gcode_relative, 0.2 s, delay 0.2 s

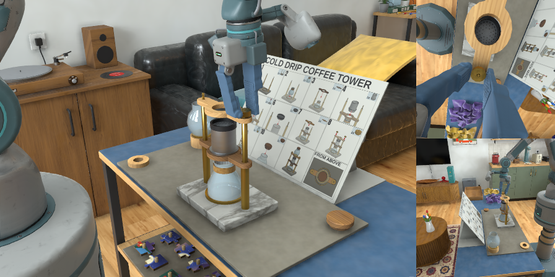R 518 24 259, 9 1 -100, 100 2 9, 27. Base. Camera 44 -644 542, 45 80 -39, 86 -50 -4

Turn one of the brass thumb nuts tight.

G91 G1 X0.2 Y-0.9 Z0.1 A-0.3 B0.2 C-2.8 S20.2
